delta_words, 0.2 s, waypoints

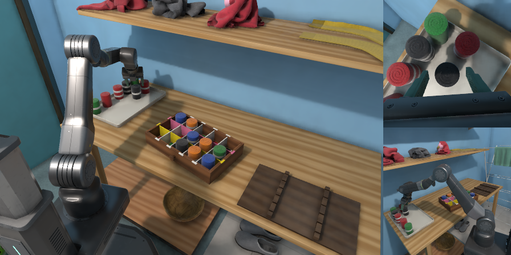R -321 671 1325, -5 91 41, 99 0 11, 74. Base. Camera 768, 0 60 80, 100 -1 0

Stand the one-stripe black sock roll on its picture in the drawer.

R down 14 tipaway 0 B500501500
